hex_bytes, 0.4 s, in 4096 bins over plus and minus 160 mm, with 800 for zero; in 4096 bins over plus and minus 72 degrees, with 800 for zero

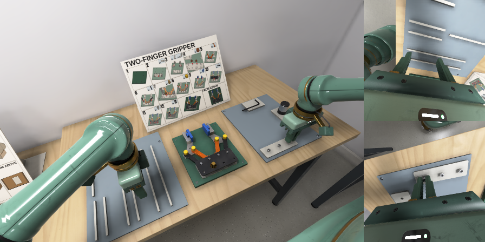R 335 525 384, 0 100 -1, -93 0 -38, 8. L -165 455 213, -1 100 0, -38 0 92, 64. Base. Camera 556, -7 72 69, 99 10 0

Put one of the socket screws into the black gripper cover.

80380076D800800800FFF8008008008008008006AC800800800
